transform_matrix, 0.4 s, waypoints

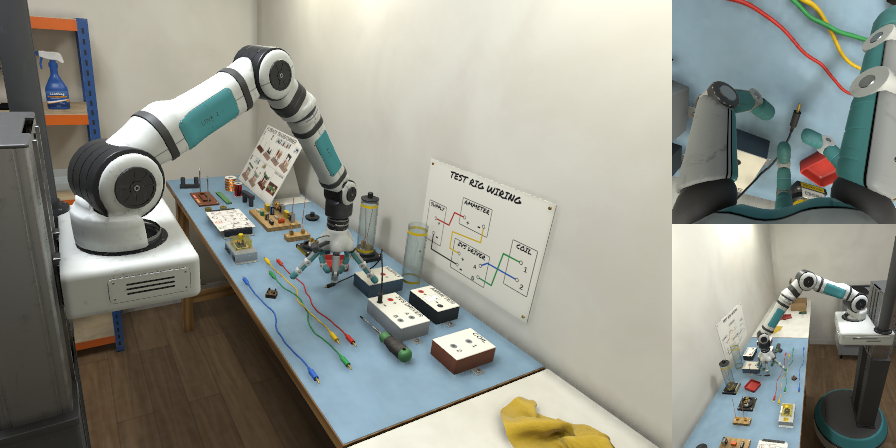R 607 202 45, -2 -3 -100, 47 88 -3, 44, tips 0 -30 132, 112 -37 130, 17 24 133, -18 25 132, -113 -36 129. Base. Camera 2 -814 665, 47 80 -36, 87 -48 7
matrix: -0.885 0.466 -0.021 0.607 0.466 0.884 -0.028 0.202 0.005 -0.035 -0.999 0.045; gripper: 0.044; thumb: 0.000 -0.030 0.132; index: 0.112 -0.037 0.130; middle: 0.017 0.024 0.133; ring: -0.018 0.025 0.132; little: -0.113 -0.036 0.129
base: 0.000 0.000 0.000

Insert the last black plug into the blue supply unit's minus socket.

matrix: -0.998 0.056 0.001 0.610 0.056 0.998 -0.030 0.215 -0.003 -0.030 -1.000 0.033; index: 0.113 -0.037 0.129; ring: -0.018 0.024 0.132; little: -0.113 -0.036 0.130
